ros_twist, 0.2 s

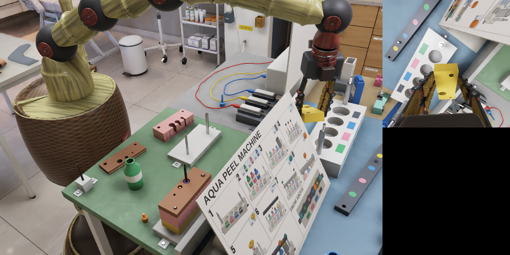R 854 -36 1035, -3 10 -99, -96 -28 -1, 55. Base. Camera 743 -865 1569, -24 77 -60, 97 24 -7

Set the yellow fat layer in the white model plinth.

twist: {linear: {x: -0.074, y: -0.062, z: 0.044}, angular: {x: -0.15, y: -0.06, z: 0.69}}
gripper: {position: 0.045}
cmd_vel: {linear: {x: 0.000, y: 0.000}, angular: {z: 0.00}}
